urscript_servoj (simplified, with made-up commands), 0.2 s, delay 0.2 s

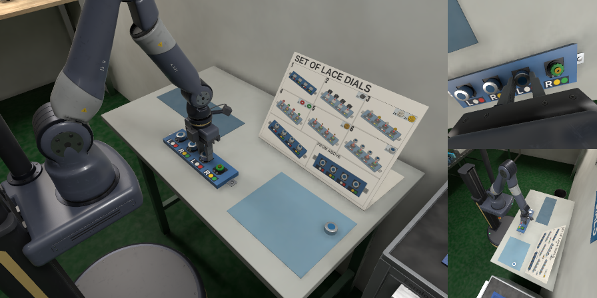R joints 9 41 112 1 26 -10, 398 -53 37, 1 0 -100, 1 -100 0, 31. Torso joints 525. Base. Camera -6 -703 710, 45 61 -65, 77 -63 -6
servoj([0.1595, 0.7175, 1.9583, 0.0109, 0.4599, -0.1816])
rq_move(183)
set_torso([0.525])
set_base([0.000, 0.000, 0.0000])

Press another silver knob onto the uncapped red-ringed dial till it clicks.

servoj([0.1578, 0.7393, 1.9579, 0.0125, 0.4379, -0.1818])
rq_move(205)
set_base([0.000, 0.000, -0.0001])
